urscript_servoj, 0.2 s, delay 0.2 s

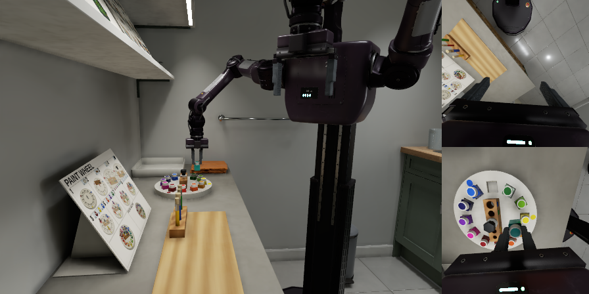R joints 62 123 -108 103 -46 6 22, 120 -604 143, 1 1 -100, -75 67 0, 25. L joints 140 16 -122 90 -76 48 157, 490 82 486, 0 0 -100, 0 100 0, 110. Torso joints 859. Base. Camera 1091 334 470, -77 -62 -18, -63 78 1
servoj([1.0873, 2.1384, -1.8902, 1.7931, -0.7985, 0.1076, 0.3808]) # right
rq_move(197) # right
servoj([2.4478, 0.2735, -2.1326, 1.5726, -1.3200, 0.8321, 2.7318]) # left
rq_move(0) # left
set_torso([0.859])
set_base([0.000, 0.000, 0.0000])

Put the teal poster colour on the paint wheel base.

servoj([1.0866, 1.9599, -1.9721, 1.3509, -0.7516, 0.3374, 0.2800]) # right
rq_move(255) # right
servoj([2.4511, 0.2713, -2.1346, 1.5676, -1.3231, 0.8372, 2.7259]) # left
set_torso([0.857])
set_base([0.000, 0.000, -0.0004])
